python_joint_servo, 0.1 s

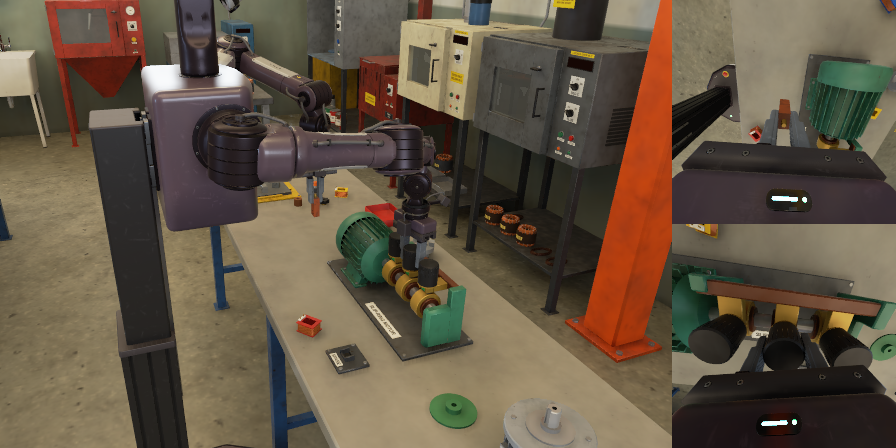R joints 86 0 -108 57 -73 6 136, 546 2 181, 0 0 -100, 21 -98 0, 47. L joints 116 63 -125 126 -74 2 59, 377 263 272, 0 0 -100, 100 0 0, 15. Torso joints 857. Base. Camera -99 -1091 850, 34 84 -42, 93 -36 1
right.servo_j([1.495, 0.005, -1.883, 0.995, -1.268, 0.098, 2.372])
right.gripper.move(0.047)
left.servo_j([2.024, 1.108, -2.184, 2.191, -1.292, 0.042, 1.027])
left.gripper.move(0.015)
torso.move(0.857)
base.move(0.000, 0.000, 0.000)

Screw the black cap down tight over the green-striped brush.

right.servo_j([1.484, 0.003, -1.864, 0.982, -1.279, 0.084, 2.615])
right.gripper.move(0.062)
left.servo_j([2.022, 1.109, -2.186, 2.190, -1.290, 0.040, 1.026])
left.gripper.move(0.008)
torso.move(0.858)
